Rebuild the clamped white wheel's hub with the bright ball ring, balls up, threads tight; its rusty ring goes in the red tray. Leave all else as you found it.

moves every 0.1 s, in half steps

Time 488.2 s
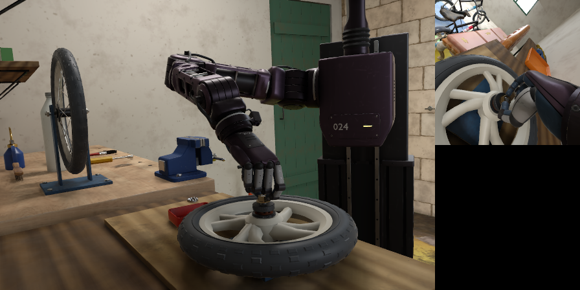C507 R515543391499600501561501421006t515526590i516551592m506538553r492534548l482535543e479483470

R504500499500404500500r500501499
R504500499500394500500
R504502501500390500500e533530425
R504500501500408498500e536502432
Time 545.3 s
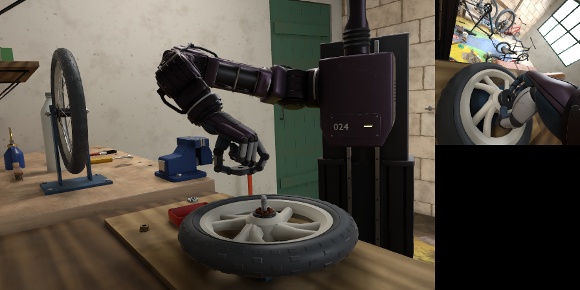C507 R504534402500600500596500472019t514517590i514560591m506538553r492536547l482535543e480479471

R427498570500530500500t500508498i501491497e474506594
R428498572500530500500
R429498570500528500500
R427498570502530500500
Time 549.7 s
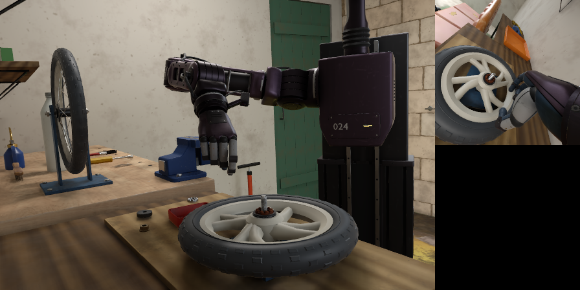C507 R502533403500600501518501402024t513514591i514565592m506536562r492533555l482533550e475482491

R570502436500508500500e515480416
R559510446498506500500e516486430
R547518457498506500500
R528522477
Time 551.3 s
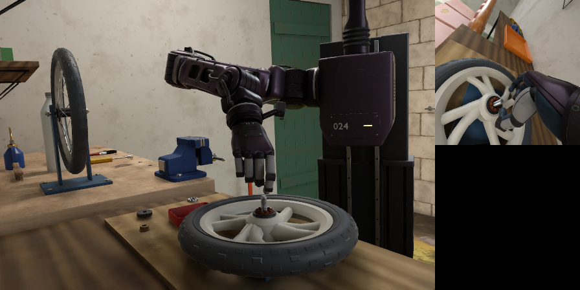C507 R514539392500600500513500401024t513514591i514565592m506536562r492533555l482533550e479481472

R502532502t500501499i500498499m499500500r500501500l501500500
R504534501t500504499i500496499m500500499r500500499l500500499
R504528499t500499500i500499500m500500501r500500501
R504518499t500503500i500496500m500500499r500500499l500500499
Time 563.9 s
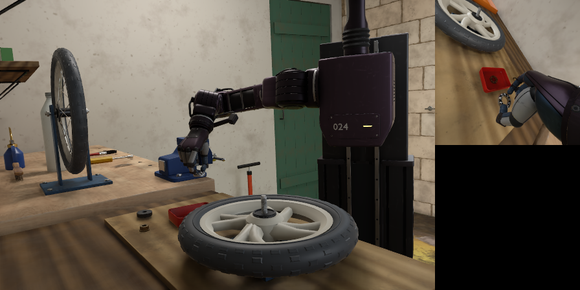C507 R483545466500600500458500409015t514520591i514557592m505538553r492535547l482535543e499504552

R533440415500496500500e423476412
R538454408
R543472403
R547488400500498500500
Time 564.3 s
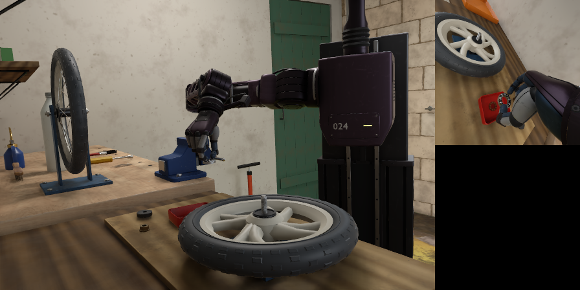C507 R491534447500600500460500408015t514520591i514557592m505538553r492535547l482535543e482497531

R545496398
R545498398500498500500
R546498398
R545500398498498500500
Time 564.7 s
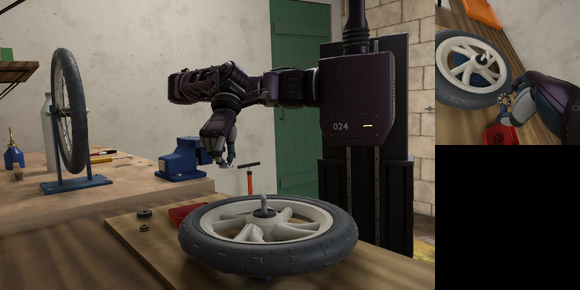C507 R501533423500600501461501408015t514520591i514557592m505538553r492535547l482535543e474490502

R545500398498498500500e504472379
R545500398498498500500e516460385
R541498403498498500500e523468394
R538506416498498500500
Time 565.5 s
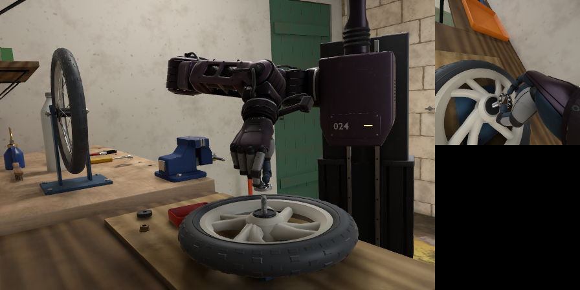C507 R514538392500600500463500407015t514520591i514557592m505538553r492535547l482535543e480485466

R502506500
hold
hold
hold
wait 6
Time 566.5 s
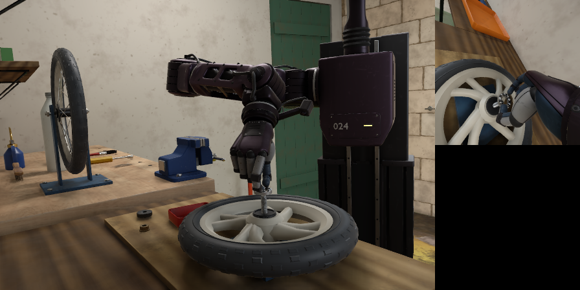C507 R514539392500600499463500407015t514520591i514557592m505538553r492535547l482535543e480486466

hold
R505500503
hold
R502498502
hold
R502500500
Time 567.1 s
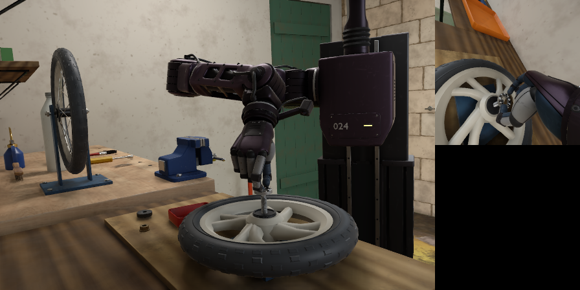C507 R515539392500600499463500407015t514520591i514557592m505538553r492535547l482535543e480486466

R504506499
R504510501
R504516501
R502520502
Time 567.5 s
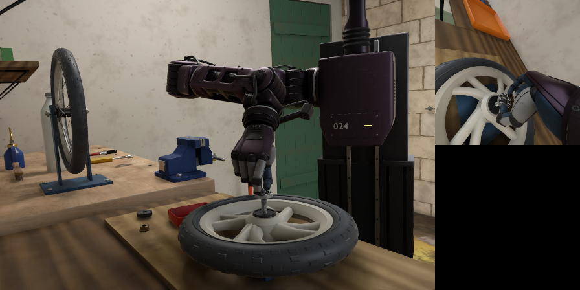C507 R515540392500600499463500407015t514520591i514557592m505538553r492535547l482535543e480487466

R502522500
R502522500
R502518500
R502514502
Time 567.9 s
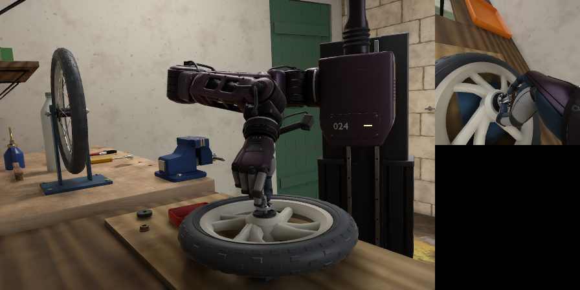C507 R515545392500600500463500407015t514520591i514557592m505538553r492535547l482535543e480490465

R502512502
R502508502
R502504500
hold
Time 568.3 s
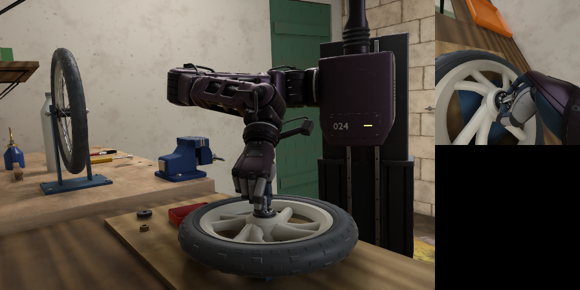C507 R515547392500600499463500407015t514520591i514557592m505538553r492535547l482535543e480491465

hold
Rt500504498i501496498r500501500
R502498502500498500500t500501500i500498500
R502494502t500499500i500501500r500499500
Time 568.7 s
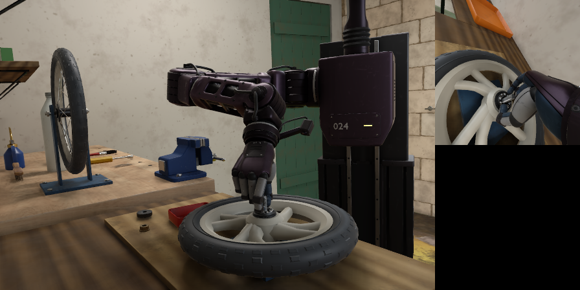C507 R515547392500600499464500407015t514520591i514557592m505538553r492536547l482535543e480491466

R504488499500496500500t500496500i500503500r500499500e500488502
R504480499500484500500t499494500i499506500e498482511
R502474500500470502500t499492500i499509500m500499504r500499503l500500502
R502464502500464500500m500498506l500499503
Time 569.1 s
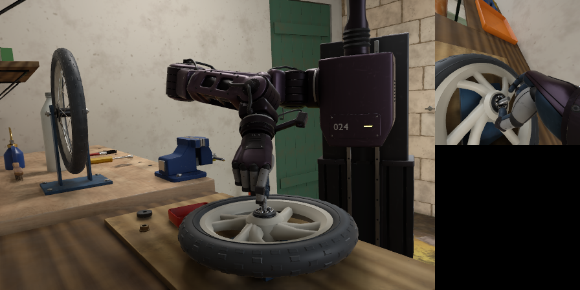C507 R515543392500600500478500402026t513513591i513565592m505537555r492534549l482534544e479488468

R501454504500464500500m500499506r500501504l500499505
R488454514500472500500m500500505r500500505
R472458527500480500500m500500504
R450472548500484500500t500501500l500500501
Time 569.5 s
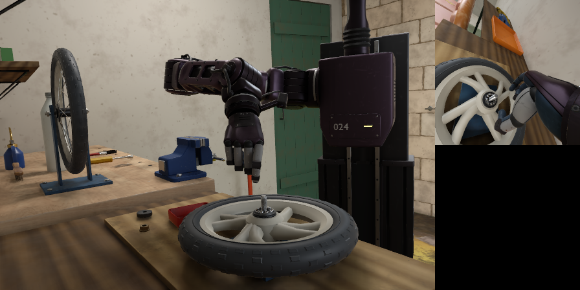C507 R510534396500600500497500400028t513511591i513567592m505537562r492534554l482533548e477484476

R435488565500484500500r500500502l500500501
R426496572500484500500r500500501e486514604
R426498572500486500500e494516601
R424500575502486500500l501499501e501520593
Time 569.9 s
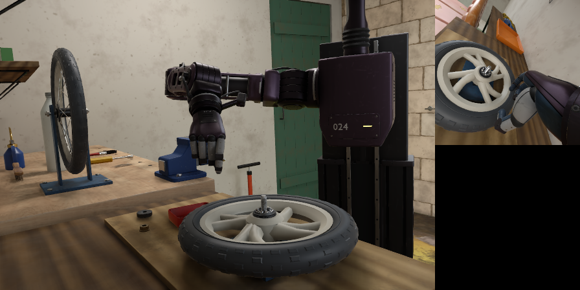C507 R494533411500600499508499400027t513512591i513567592m505536562r492534555l482533549e474487497

R424500575502484500500e506522588
R422500575500484502500
R422502573500486502500
R423512571502486502500
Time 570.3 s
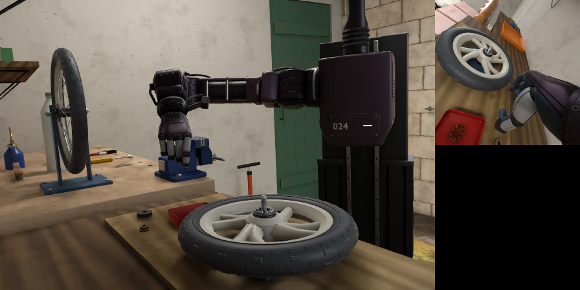C507 R477534427500600499519499402027t513512591i513567592m505536562r492534555l482532550e476492514

R427526568502484500500
R433544565500484500500
R436558562500484502500
R439564558500484502500
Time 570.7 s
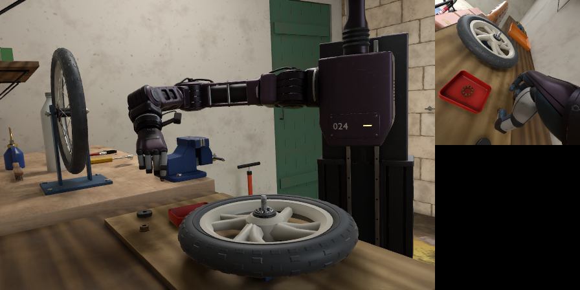C507 R462544441500600499530499405027t513512591i513567592m505536562r492534555l482532550e479496523

R443564553502484502500
R451556545502486502500
R460546538500486502500
R470532528
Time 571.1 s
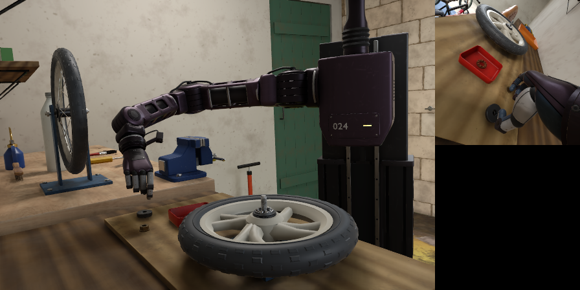C507 R452555451500600499540499408027t513512591i513567592m505536562r492534555l482532550e479497523

R483520517
R494510509
R498504502
hold
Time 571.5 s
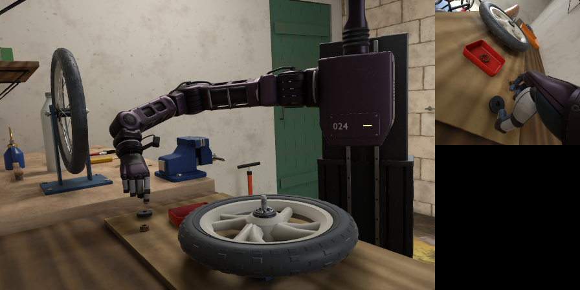C507 R450557452500600499540500408027t513512591i513567592m505536562r492534555l482532550e479498523

hold
hold
R502498500
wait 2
R502512500
R502526502
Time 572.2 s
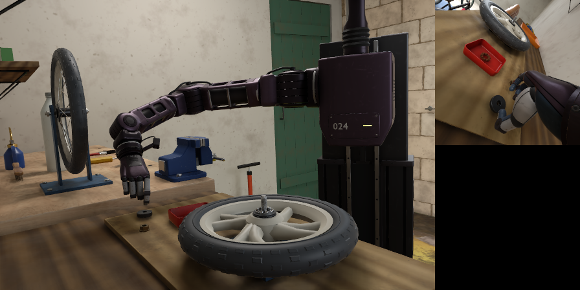C507 R450558452500600500540500408027t513512591i513567592m505536562r492534555l482532550e479498523

R502536502
R502536500
R502530500
R502520500
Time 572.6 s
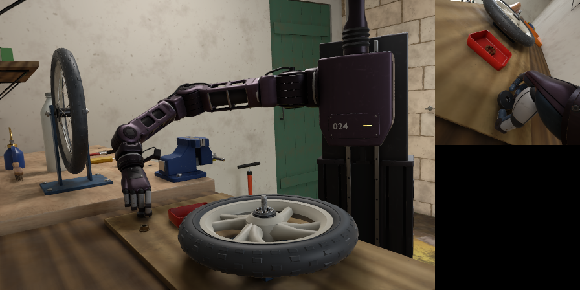C507 R450566453500600500540500408027t513512591i513567592m505536562r492534555l482532550e478499521

R502510500
hold
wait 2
Rt500505500i500495500
hold
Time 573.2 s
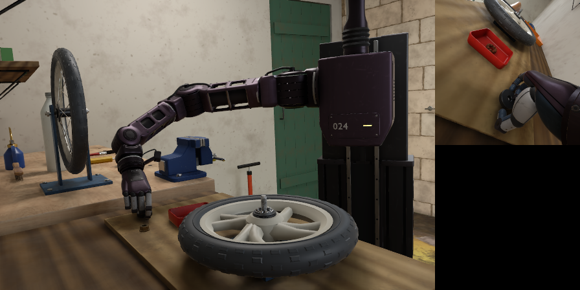C507 R450567453500600500540500408027t513512591i513567592m505536562r492534555l482532550e478499520

Ri500495500
Ri501495500
Ri500499500
Rt500498499i500499499
Rt500501499i500496498m500500499r500500499l500500499
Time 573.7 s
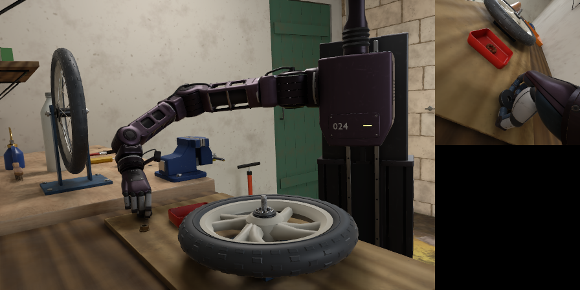C507 R450567453500600500540500408021t513515591i514561592m505536562r492534555l482532550e478499520

Rt500504499i501493498m500500497r500500497l500500498
R502496500t500506499i501494498
R502488500t501507498i501493498m500500497l501500498
R502478500t501508498m500500497r500500498l501501498
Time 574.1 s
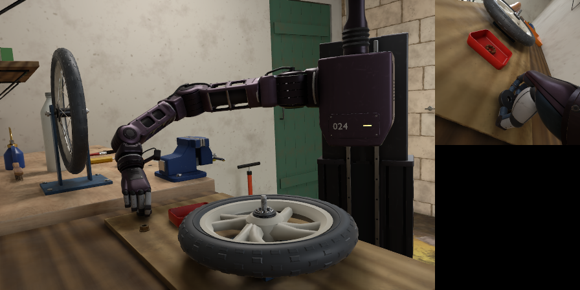C507 R450566453500600500540500408019t513517590i514559591m505536559r492534553l483533547e478499521

R504470499i501493498r500500498
R504468497m500500497r500500498l500500498
R502474500r500500498l500500498
R502482500
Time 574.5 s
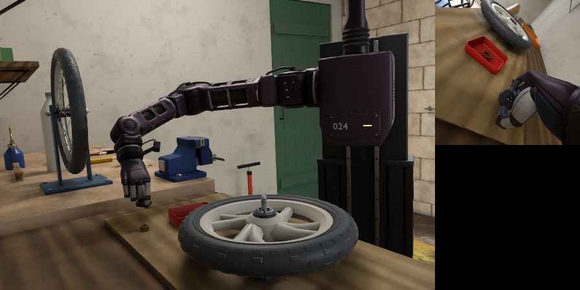C507 R450560453500600500540500408018t514517591i514560591m505537555r492534550l482533545e478498522

Ri501492498m500500498r500500498l500501498
hold
hold
Rt500506498m500501499r500501499l500501499
R504496497500496500500
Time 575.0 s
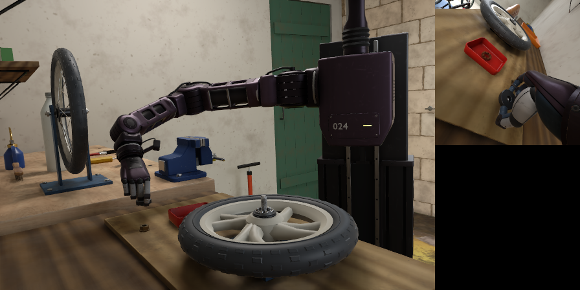C507 R450560453500600500540500408018t514518591i514560592m505537554r492534548l482534543e479498523

R512486490500484500500
R523472480500470500500
R535458469500464500500r499501499
R543448460500462500500
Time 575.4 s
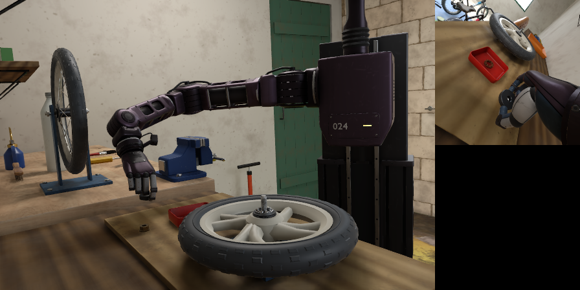C507 R454554449500600499556500417019t514518591i514560592m505538553r492535548l482535543e477497519

R552440452500462500500
R558434449502462500500
R561432446502462500500
R563436444500462500500
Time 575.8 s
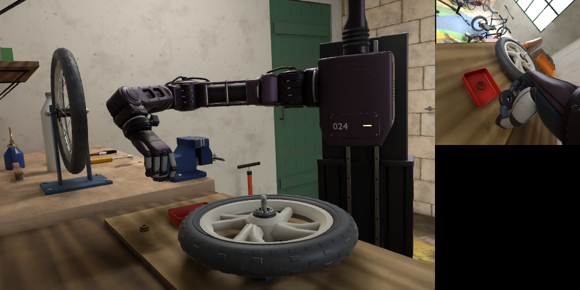C507 R466541438500600500577500436018t514518591i514560592m505538553r491535547l482535543e475495510

R568450439500462500500e493478438
R571466434500462500500e495472430
R575482429500464498500e498472421
R579492429500464498500e503472418
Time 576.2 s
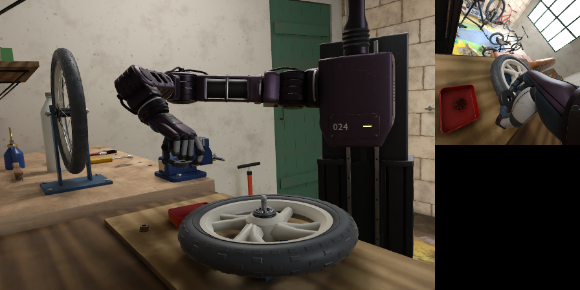C507 R480533425500600500592500460018t514518591i514560592m505538553r491535547l482535543e474489495

R579498431500462500500e510470409
R579500431500462500500e516482408
R579498429500462500500e524482406
R579498429498462500500e531482403
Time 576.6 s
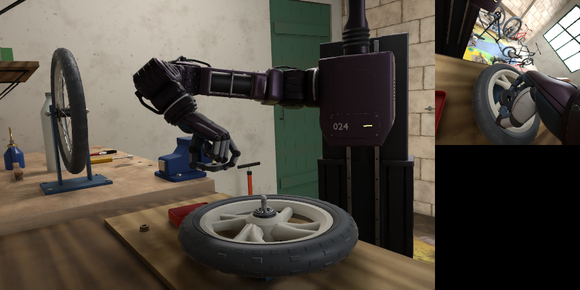C507 R497533410500600500599500487018t514518591i514560592m505538553r491535547l482535543e477484475

R577498431498462500500e541478401
R574502436500464500500e551472403
R563508446500464500500e562460407
R549516458498466500500e567456419
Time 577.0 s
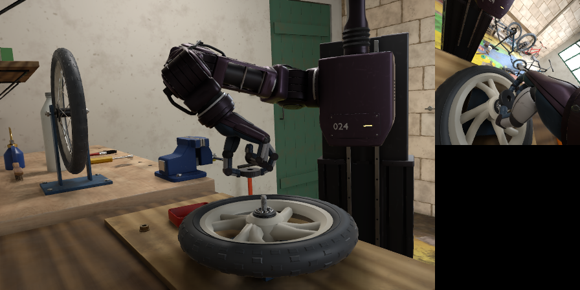C507 R512534396500600501599500515018t514518591i514560592m505538553r491535547l482535543e488478453

R530518474498478500500e546478449
R514518489e516504477
R504514499e497514496
Re494512501
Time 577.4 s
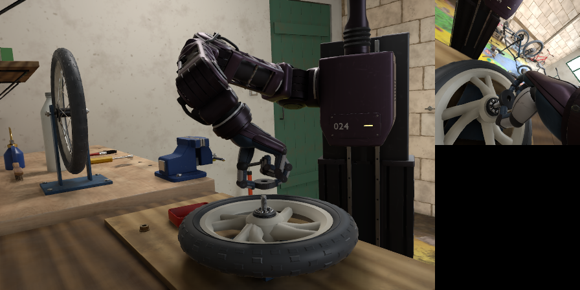C507 R516538392500600500597500524018t514518591i514560592m505538553r491535547l482535543e494477447

hold
R504500501
hold
hold
hold
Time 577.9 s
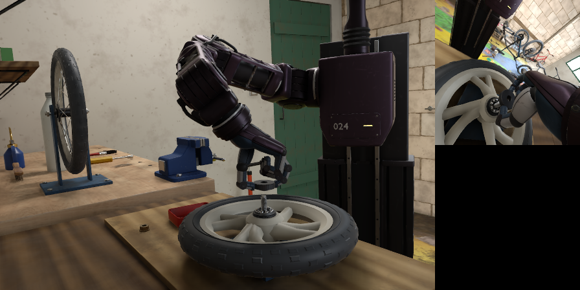C507 R515539392500600500597500524018t514518591i514560592m505538553r491535547l482535543e493477447

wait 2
R502504500
R500510498
R500510498
R502506500
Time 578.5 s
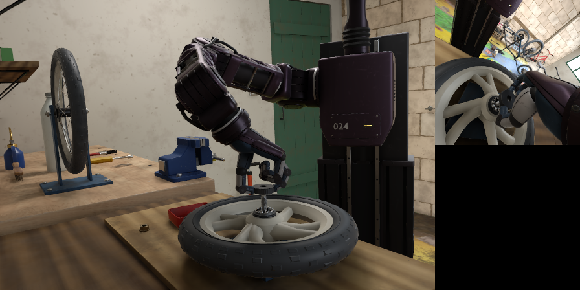C507 R515540392500600500597500524018t514518591i514560592m505538553r491535547l482535543e493479446

R502504502
R502504502e495510505
R502504502e494512503
R502504502e496508503
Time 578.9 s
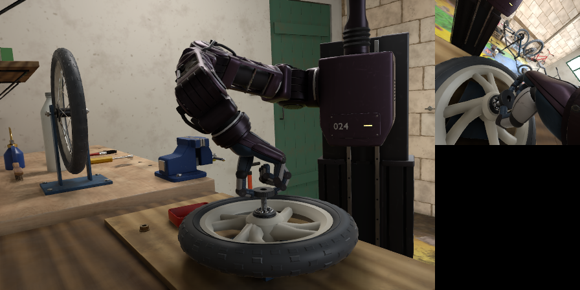C507 R515542392500600500597500524018t514518591i514560592m505538553r491535547l482535543e493481447

Re498506500
hold
Rt500505499i502491497r500501500
hold
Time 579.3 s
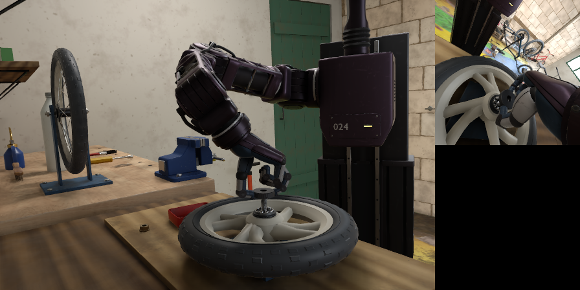C507 R515542392500600500597500524018t514518591i514560592m505538553r491535547l482535543e492481447

R502500500t500506498i502490496
R502508500t500508498
R502518502
R502522502
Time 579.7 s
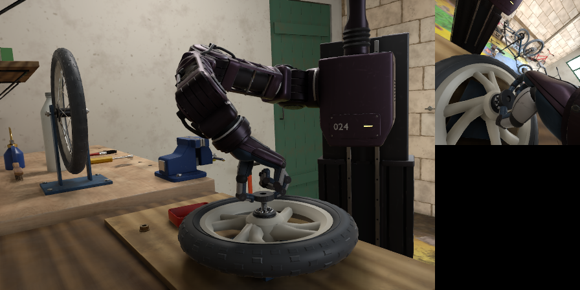C507 R515543392500600500597500524018t514517591i515559592m505538553r491536547l482535543e492483446

R502518502500508500500
R502510500500542500500e474506533
R502504502500578502500e449516568
R500500502500598500500
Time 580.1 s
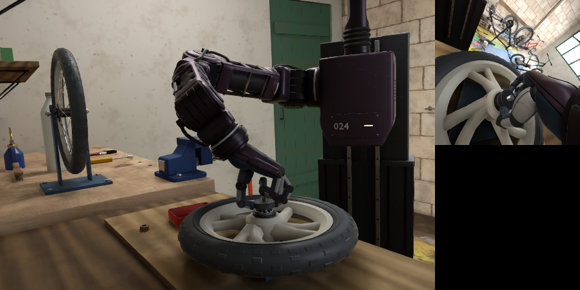C507 R515547392500600500600500504018t513517591i515559592m505538553r491536547l482535543e487485453

R500500500498604500500e457496577
R500500500498604500500
R500500500498600498500
R500498500498576498500
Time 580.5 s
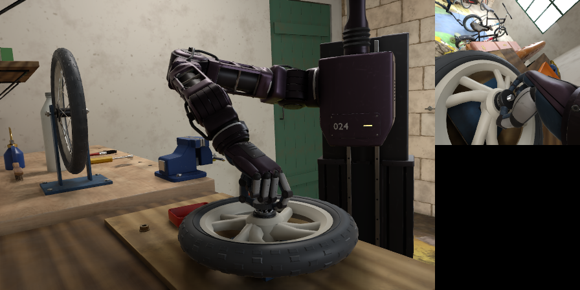C507 R515547392499600500570501429018t513518591i515559591m505538553r491536547l482535543e481479466

R502498500500552498500e518436501
R502500500500540500500
R500500500500538502500e535436481
R500500502500538502500e526458487
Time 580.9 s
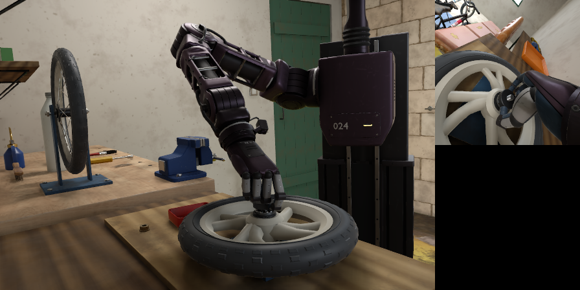C507 R515547392500600500542500409018t513517591i515559591m505538553r491536547l482535543e487466464

R502500502500538500500e513480496
R502500502500540498500e495506505
R502500502500544500500e478532514
R500500502500544500500t503508498e470548516
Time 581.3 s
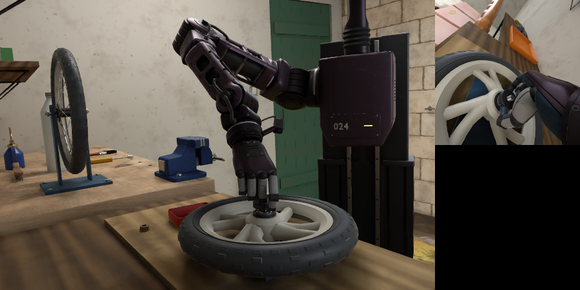C507 R515547392500600500519500402018t513518591i515560591m505538553r491536547l482535543e486466465

R500500500500546500500e475552509
R500500500500564500500e481560495
R500500502500586500500
R500500502500600500500
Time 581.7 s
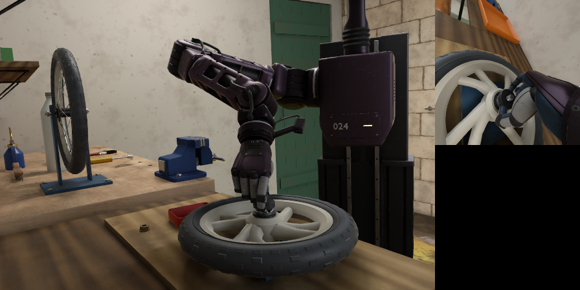C507 R514547392500600500477500403018t515517591i515559591m505538553r491536547l482535543e483476464

R502500502500604502500e542488429
R504500501500604502500e568452418
R504500501500604502500e592432416
R502500502500604502500e608430421
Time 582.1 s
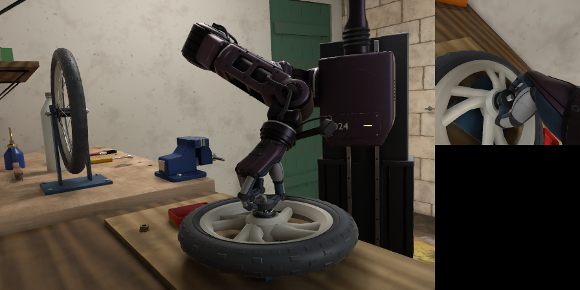C507 R514547392500600500412500452018t515517591i515559591m505538553r491536547l482535543e496469448

R502498502500604500500e606448432
R502498502500604500500e581482445
R502500502500602500500e563504454
R502500500500568500500
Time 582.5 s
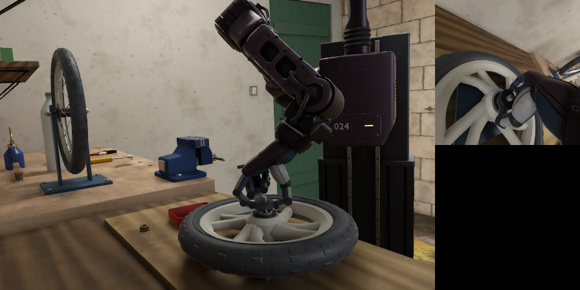C507 R515547392500600499401500516018t515517591i515559591m505538553r491536547l482535543e514463436

R502498500500528500500e518504487
hold
hold
Rt501507498i501492498
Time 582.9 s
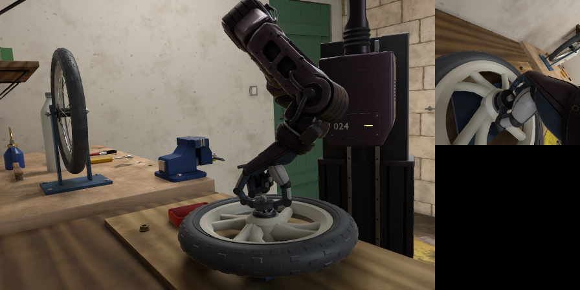C507 R515547392500600499407500537019t514517591i515559591m505538553r491536547l482535543e516463434

R502500502502490500500t500503499i500497499
R502500500502456500500t500499500i500501500
R502500500500420500500t500497500i500502500
R502500502500402500500t499495500i500504500e457480542
